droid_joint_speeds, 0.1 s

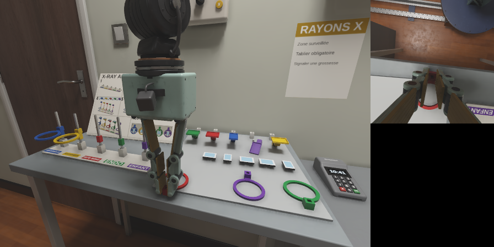R joints 32 28 141 -1 11 150, 431 -255 36, -1 0 -100, 1 100 0, 15. Torso joints 50. Camera 135 -400 284, 90 30 -31, 31 -95 -1

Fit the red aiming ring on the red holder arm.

[-0.01, -0.09, -0.01, 0.01, 0.09, -0.04, 1.00, 0.000]
